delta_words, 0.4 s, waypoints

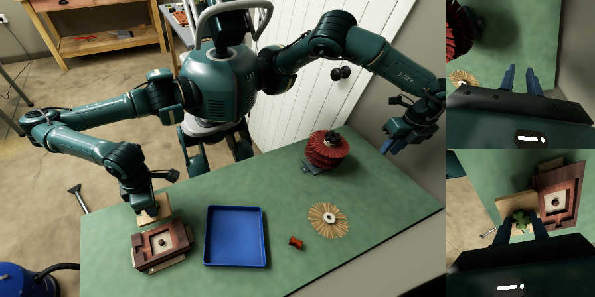R -200 550 267, 1 100 0, 36 0 -93, 40. L 526 510 435, 0 100 0, 100 0 -1, 24. Base. Camera 638, 0 75 66, 100 0 0

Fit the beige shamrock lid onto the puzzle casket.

R left 8 down 11 near 4 ccw 2 close 10 L down 1 tipaway 0 B500500500
